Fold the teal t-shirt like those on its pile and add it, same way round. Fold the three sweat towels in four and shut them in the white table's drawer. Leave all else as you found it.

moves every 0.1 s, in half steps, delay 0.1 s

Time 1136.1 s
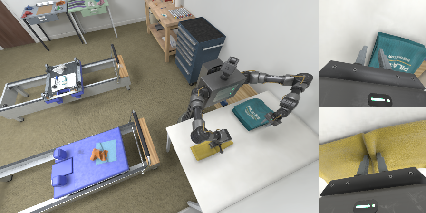C557 R616819340500600499409499459020e563721332 L727780377490599495461500592033e768695429

R498504500502500500493
hold
R500504500500500500495
hold
R500506500500500500494
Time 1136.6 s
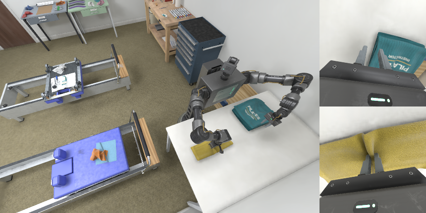C557 R616819340500600499409500459011e563721332 L727779377490599495461500592033e768695429

R500506500500500500494
R498504500500500500495
R498504500500500500495
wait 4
R500494500
R500478500
R500460500
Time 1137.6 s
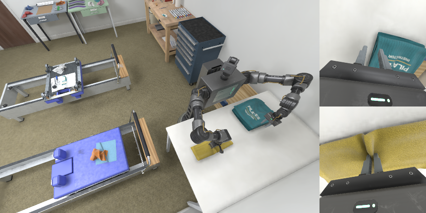C557 R616818340500600499409500459008e562721332 L727779377490599495461500592033e768695429

R500446500502500500500
R500438502
R500438500
R500438500
R500440500e496444514
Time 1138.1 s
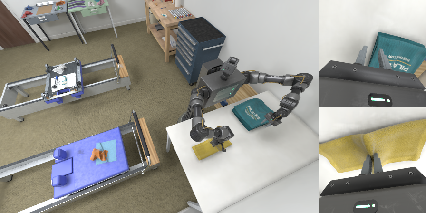C557 R616805340500600500409500459008e560712334 L727779377490599495461500592033e768695429

R502438500e498432518
R504438500500498500500e500436520
R504438500
R502440500
R504440500502498500500
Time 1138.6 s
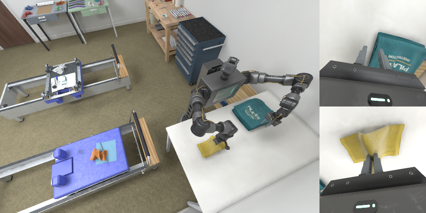C557 R616789340500600500409500458008e559698338 L727780377490599495461500592033e768695429

R506440500502496500500e502450522
R508442502500494500500e508442526
R510444502498490500500e508448526
R512452500500482500500
R514460498500474500500
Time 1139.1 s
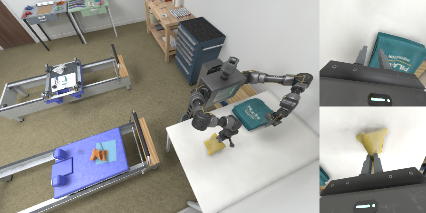C557 R618774340500600500411500454008e559685344 L727779377490599495461500592033e768694429

R518464498500470500500
R522466498500470500500
R524468500500470500500
R526470500500470500500
R528472498500470500500
